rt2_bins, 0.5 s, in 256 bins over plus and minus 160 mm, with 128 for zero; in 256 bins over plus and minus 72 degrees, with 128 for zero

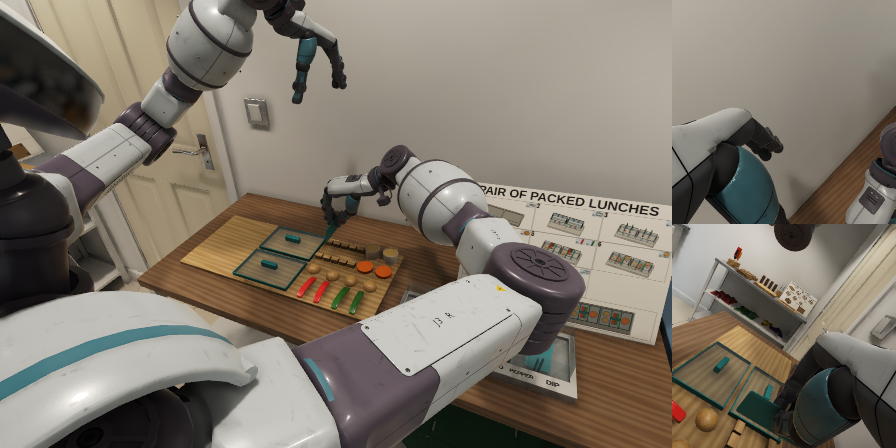R 700 201 148, -7 30 -95, -27 91 31, 0, tips 21 49 153, 29 68 154, 6 68 154. L 719 241 487, 0 0 -100, -100 0 0, 119, tips 22 14 152, 30 -130 154, 6 -130 154. Base. Camera 88 -388 716, 59 57 -57, 66 -75 -6

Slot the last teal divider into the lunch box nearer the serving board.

0 120 38 131 127 127 128 255 128 128 128 128 128 128 128 128 128 128 128 128 128 128 128 0 128 128 128 128 128 128 128 128 128 128 128 128
